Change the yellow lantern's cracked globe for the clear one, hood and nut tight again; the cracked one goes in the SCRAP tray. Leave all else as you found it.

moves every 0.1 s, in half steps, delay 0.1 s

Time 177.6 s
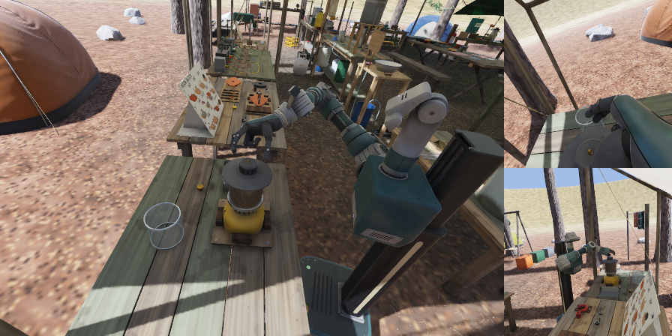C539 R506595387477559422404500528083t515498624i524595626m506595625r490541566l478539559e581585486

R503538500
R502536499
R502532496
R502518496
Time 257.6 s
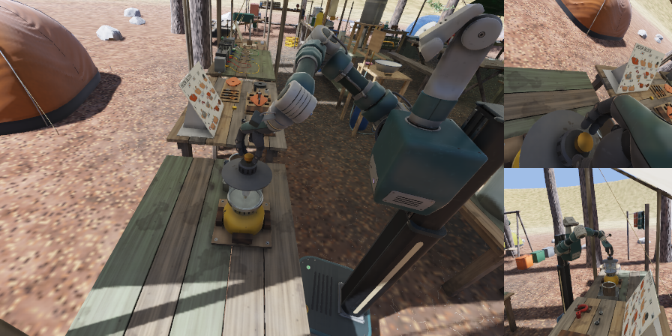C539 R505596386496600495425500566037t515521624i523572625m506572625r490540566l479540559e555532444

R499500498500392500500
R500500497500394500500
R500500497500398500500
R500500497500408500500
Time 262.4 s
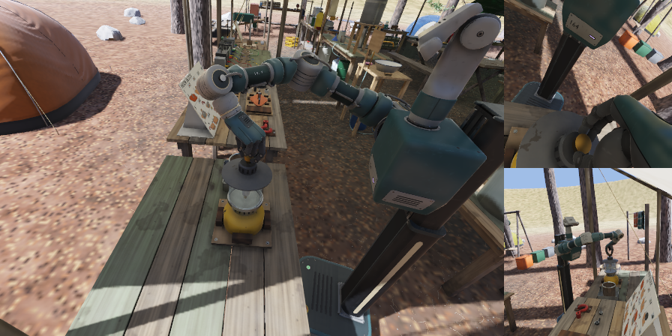C539 R506596385502600505584501446020t516525624i524561625m506559626r490543556l478542551e545548440

R499502498498616501500
R500500500498616501500
R500500500498600501500
R501502502498576501500
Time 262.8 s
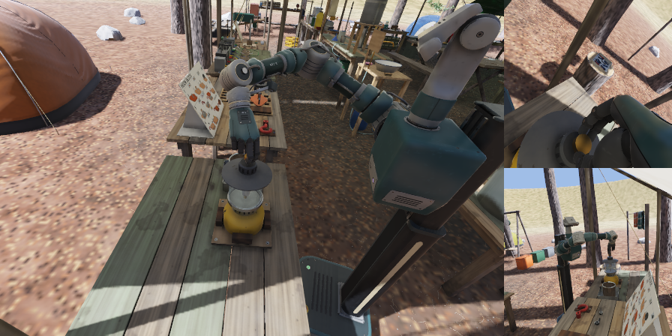C539 R505596385506600502515501401020t515525624i524561625m506559626r490543556l478542551e556542460

R503502500498548501500
R503500500498522501500
hold
hold
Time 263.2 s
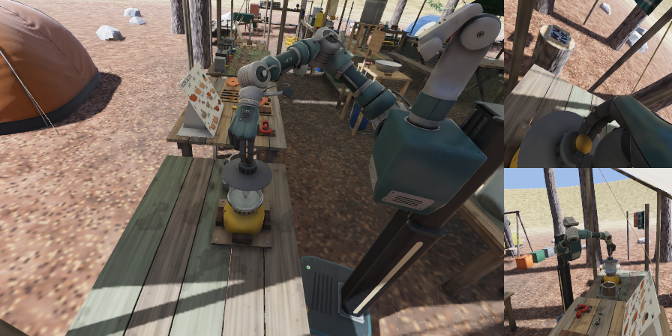C539 R505596385505600499477500403020t514525624i524561625m506560626r490543556l478542551e564535464

Rt502518496i499493498
R503502497500496500500t501509498i499497499m500494498
R503502497500492500500t500499500i499500500m500499500
R504502499500484500500i500501500m500501500
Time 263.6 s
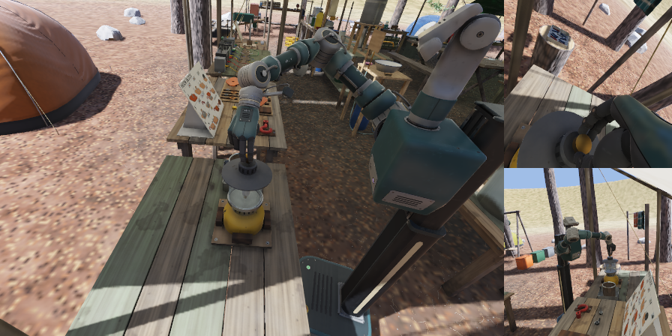C539 R505596385505600498478499403021t515525624i524561625m506560626r490543556l478542551e563535464

R504502499503472500500t500498500i500501500m500502500
R503502497503452500500t500498500i500502500m500502500
R503500495500432500500t500497500i500503500m500502500
R505500496500412500500t500495500i500509500m500511499r500500503l500500502
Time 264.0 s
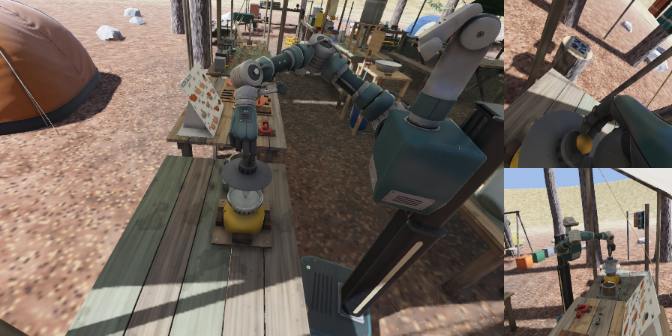C539 R506596386505600501505501400026t515522624i524564625m506563627r490543556l478542551e560539463

R505500496500396500500t500497500i500508500m500512498r500500504l500498505
R503500495502390499500t501500500m500508499r500496505l500499503
R503500495502390499500m500502500r500498506l501498505
R505500496502390499500m500499500r500500503l501499504
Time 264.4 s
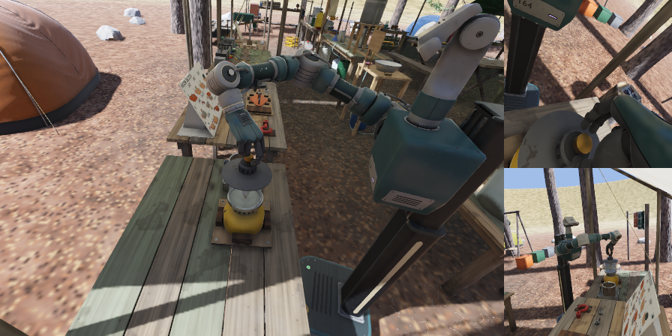C539 R506596386503600504572500431038t515520624i524572625m506574625r490541561l478540555e548549449

R506500498503392500500t500501500r500501503l501499503e479498404
R506500498503398500500m500499500r500500502l500500502e500456405
R504498499503404500500l500500501e520424404
R503498500501402502500e526428415
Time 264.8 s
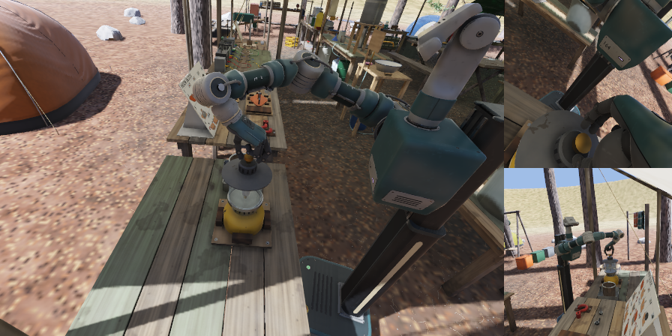C539 R506597386499600505600501501037t515521624i524572625m506573625r490541565l479539559e544547429

R501498502500396500500r500499501
R503500503502392499500
R501500504502390499500e504492515
R501498502500390500500e495506542
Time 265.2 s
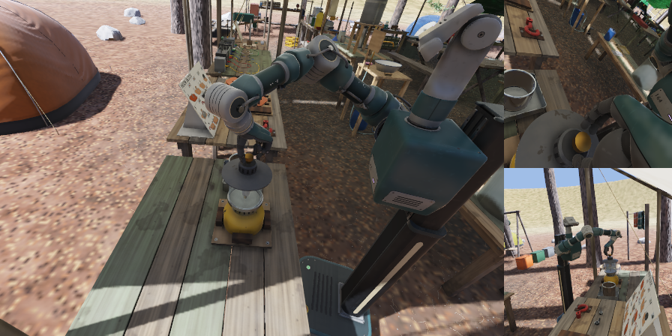C539 R506596386496600504571500571036t515521624i524572625m506573625r490540566l478539559e548535418

R500498500498392501500e492516558
R500498500500392503500e496518565
R500498500501392502500e512492562
R497498500501390502500e534456558
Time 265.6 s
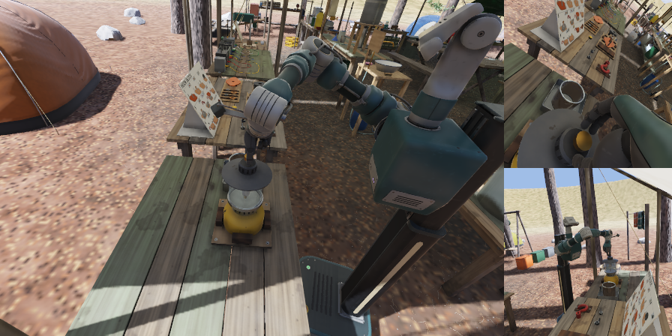C539 R506596386494600499497501600036t515521624i524572625m506572625r490540566l479539559e548538429

R500498500501390502500
R500498500500392500500
R497498500500392500500
R497498500501390502500
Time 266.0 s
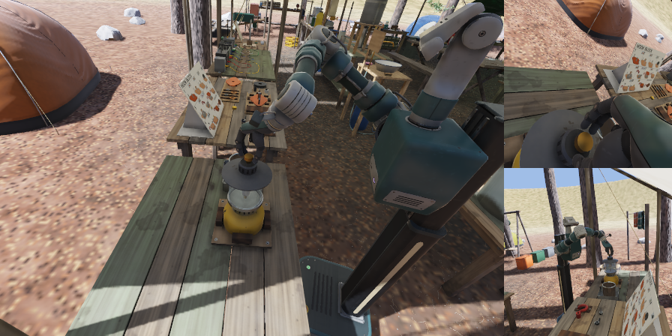C539 R505596386496600495425501566036t515521624i524572625m506572625r490540566l479539559e554532444

R502498499501390502500
R502500499502394499500
R500500497502398499500
R497500497500408500500
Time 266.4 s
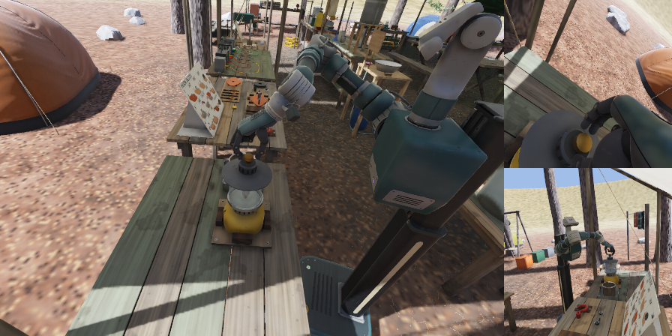C539 R506596386501600495400500492036t515521624i524572625m506572625r490540566l479539559e561540465

R497500497498426501500
R499502496497450500500
R500500497499476498500
hold
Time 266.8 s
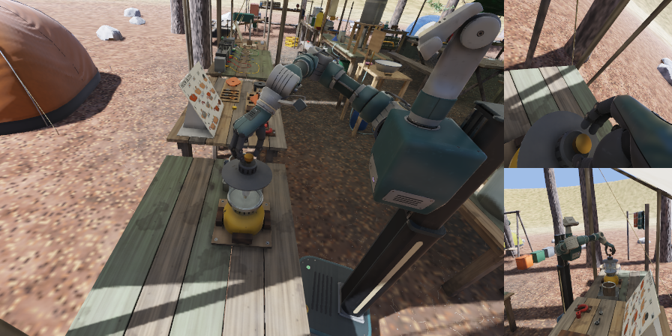C539 R505596386503600495415499447036t515521624i524572625m506572625r490540566l479539559e563550474

hold
hold
hold
R502502499505500503500t500502500i500498500m500498500
R502504499511500507500t500504500i500495500m500495500
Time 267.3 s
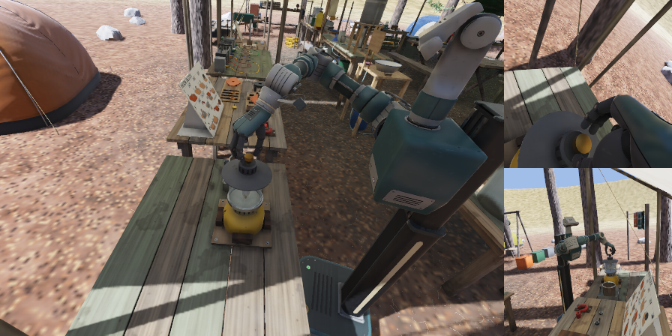C539 R505596386503600495416500446036t515521624i524572625m506572625r490540566l479539559e563550474

R503502497508500507500t500504500
Rt500504500i500495500m500495500
Rt500504500i500495500m500495500
Ri500495500m500495500
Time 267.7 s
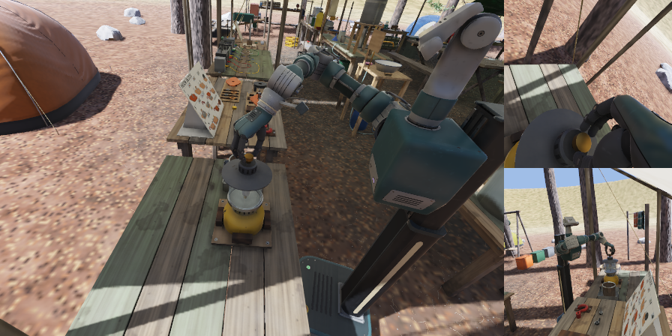C539 R505597386499600499416499446028t515525624i524567625m506568625r490540566l479539559e563549473

Rt500498500i500495500m500495500
Ri500500499m500495500
R502500496i500501500m500495500
Rt500505499i499496499m500498499
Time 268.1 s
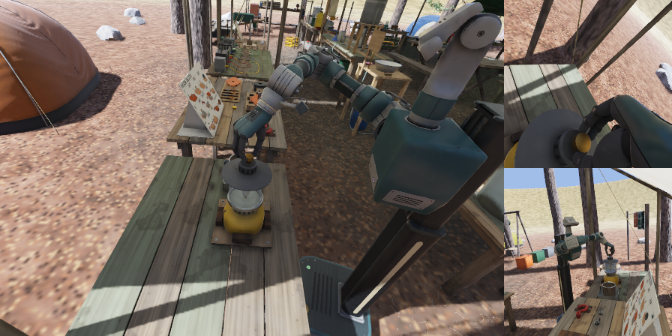C539 R505596386499600499416499446024t515524624i524564625m506562626r490540566l479539559e563549473

Rt501513498i499493499m500496498r500501498l500500498
Rm500496497r500500497l501500497
Rt501512497i499493498m500495497
R502500496500504500500t501512497i499492498m500494497r500500497l501501497
R502500496500524500500r500500497
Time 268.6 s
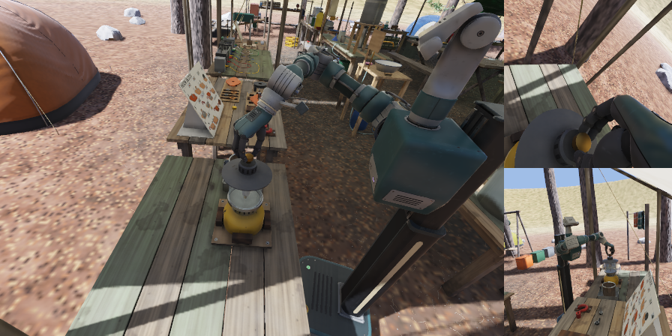C539 R505597386499600499416499446021t515526624i524563626m506562625r490540563l479539557e563549473

R503500497500548500500l500500498
R503500497500576500500r500500497l500500498e485468459
R503500497500598500500t503515496i498491497m499493497l500500498
R503500497500610500500t503517496m499492497r500501497l500501498
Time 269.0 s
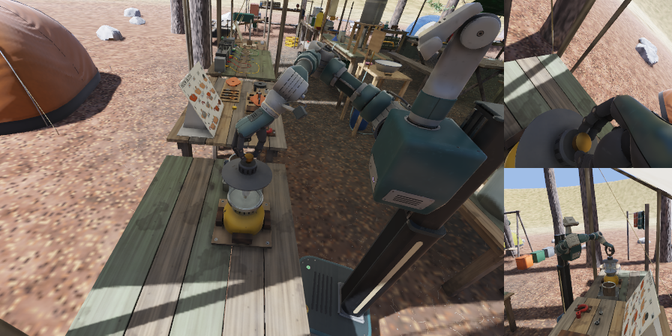C539 R505597386500600499403500476021t514527624i524563626m506562625r490540560l479540554e561544468

R503500497500614500500t503518495i498490496m499491496l500501498
R503500497500616500500i498490497
R503502497500616500500r499501499l500501499e468480397
R505502496502616499500e481472394
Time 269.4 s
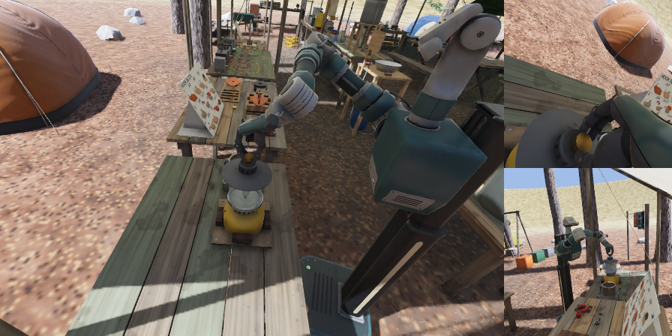C539 R505597387500600499417500555020t514527624i524563625m505561625r490541557l478541552e554536450

R505502496502616499500e474506410
R505502496499616498500t504517495m500492497r500501499e466540432
R504502499499614498500e478526438
R506504498500614497500e496496431
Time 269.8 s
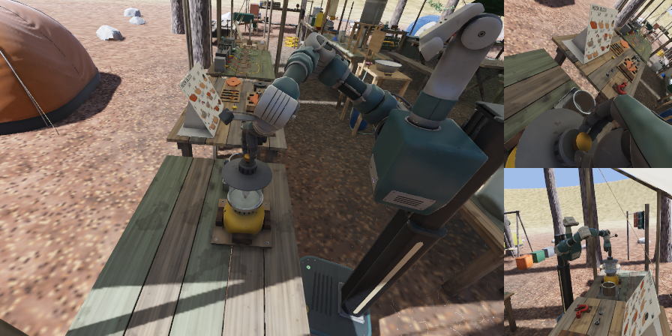C539 R506596387499600499487501599020t514527624i524563626m505561625r490542557l478542551e548537432

R505504496502616499500e504486435
R505504496500616500500t502518495m500494498r500501499e502494452
R503504497497614500500e495508478
R503504497497614500500e484532515
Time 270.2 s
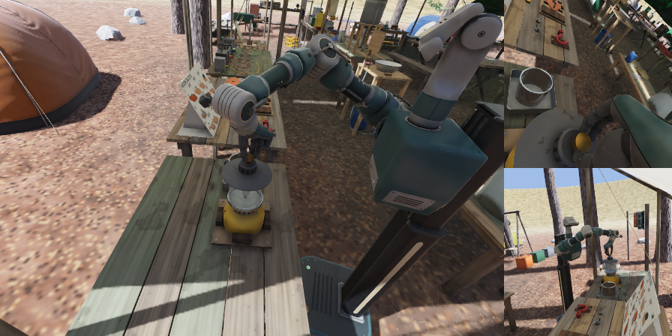C539 R506596386499600501566500575020t516526624i523562626m505560625r490542556l478542551e548535419

R503504497497616500500e474556557
R503504497497616500500e474572588
R502502499497616500500e488560600
R502502499497616500500
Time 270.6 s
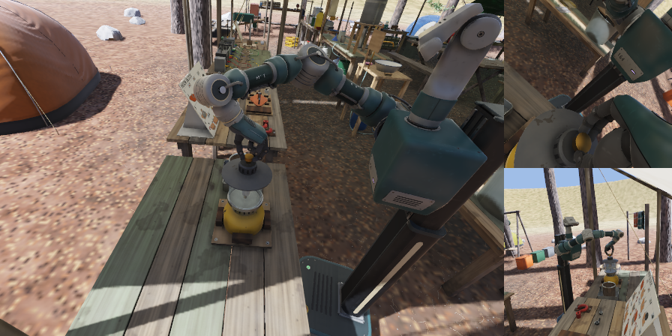C539 R506596386499600500600501501020t515526624i523562625m505560625r490543556l478542551e545544429

R503502497497616500500
R500502497497618500500
R500502497498618501500t507519495
R502502499498616501500
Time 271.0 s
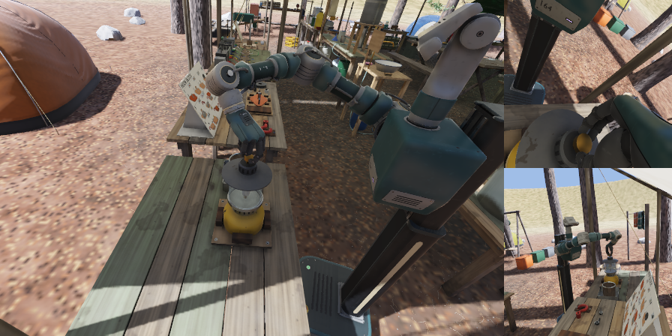C539 R506596386500600501567501426020t512526624i524561625m505561625r490543556l478542551e550545450

R500502500498614501500
R500502500497594500500e560440536
R502502499497570503500
R502502499498540501500t510518495
